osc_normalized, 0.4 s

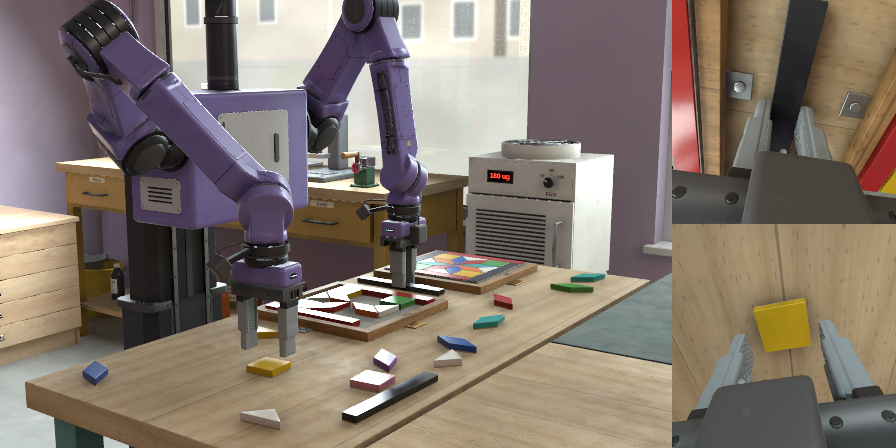R 441 -326 43, 0 0 -100, 100 7 0, 60. L 336 204 22, 0 0 -100, -1 -100 0, 24. Base. Camera 1298 -1292 445, -59 79 -17, 80 60 -1

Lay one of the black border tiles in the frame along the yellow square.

[0.000, 0.000, 0.000, 0.000, 0.000, 0.000, -0.28, -0.073, -0.300, 0.200, -0.003, -0.002, -0.503, 0.62, 0.000, 0.000, 0.000]
